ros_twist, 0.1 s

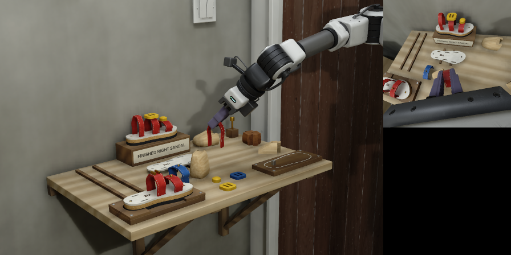R 671 422 978, 57 40 -72, 58 -81 1, 15. Base. Camera -479 1044 1328, 87 -42 -27, -44 -90 -3

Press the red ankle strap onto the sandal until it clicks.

twist: {linear: {x: -0.104, y: 0.204, z: 0.025}, angular: {x: 0.00, y: 0.01, z: -0.29}}
gripper: {position: 0.000}
cmd_vel: {linear: {x: 0.000, y: 0.000}, angular: {z: 0.00}}
